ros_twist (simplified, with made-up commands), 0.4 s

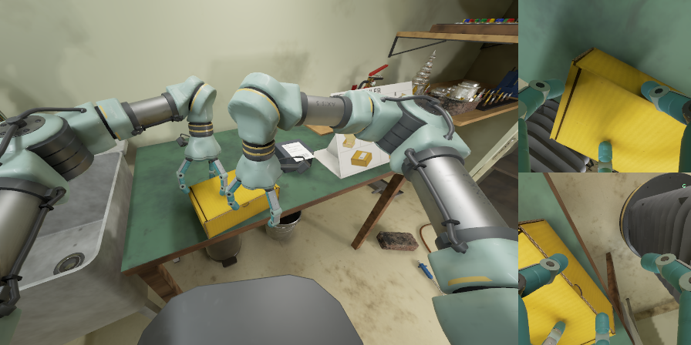R 397 -45 110, -1 -1 -100, -81 58 1, 92, tips 0 -53 147, 46 26 147, -50 25 147. L 518 95 81, -24 6 -97, 96 -16 -25, 96, tips 0 53 147, 49 -28 147, -51 -28 147. Base. Head -7 39. Camera 111 -10 449, 77 -9 -63, -12 -99 0

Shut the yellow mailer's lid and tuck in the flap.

right_twist: {linear: {x: 0.001, y: -0.044, z: 0.082}, angular: {x: 0.00, y: 0.00, z: 0.00}}
right_gripper: {position: 0.090}
right_thumb: {thumb_x: 0.000, thumb_y: 0.000, thumb_z: 0.000}
right_index: {index_x: 0.000, index_y: 0.000, index_z: 0.000}
right_middle: {middle_x: 0.000, middle_y: 0.000, middle_z: 0.000}
left_twist: {linear: {x: -0.003, y: 0.000, z: 0.009}, angular: {x: 0.13, y: -0.09, z: -0.05}}
left_gripper: {position: 0.095}
left_thumb: {thumb_x: 0.000, thumb_y: 0.008, thumb_z: 0.000}
left_index: {index_x: 0.000, index_y: 0.000, index_z: 0.000}
left_middle: {middle_x: 0.004, middle_y: 0.000, middle_z: 0.002}
cmd_vel: {linear: {x: 0.000, y: 0.000}, angular: {z: 0.000}}
head: {pan: 0.00, tilt: 0.00}
